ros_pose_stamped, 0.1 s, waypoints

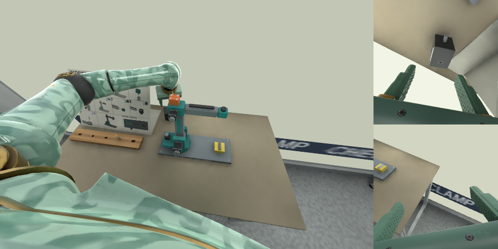R 290 -471 353, 77 40 -50, 61 -69 38, 110. L 550 292 136, 23 25 -94, -60 80 7, 66. Base. Head 21 52. Camera 125 27 580, 57 22 -79, 36 -93 0
right_pose: {position: {x: 0.2901, y: -0.4707, z: 0.3526}, orientation: {x: -0.772, y: -0.393, z: -0.500, w: 0.006}}
right_gripper: {position: 0.1100}
left_pose: {position: {x: 0.5497, y: 0.2922, z: 0.1360}, orientation: {x: -0.307, y: 0.936, z: 0.084, w: 0.149}}
left_gripper: {position: 0.0662}
base: {forward: 0.0000, left: 0.0000, turn_left: 0.000}
head: {pan: 0.367, tilt: 0.909}

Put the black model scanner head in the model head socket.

right_pose: {position: {x: 0.2902, y: -0.4713, z: 0.3524}, orientation: {x: -0.771, y: -0.393, z: -0.501, w: 0.006}}
left_pose: {position: {x: 0.5510, y: 0.2950, z: 0.1260}, orientation: {x: -0.301, y: 0.937, z: 0.092, w: 0.153}}
head: {pan: 0.359, tilt: 0.908}
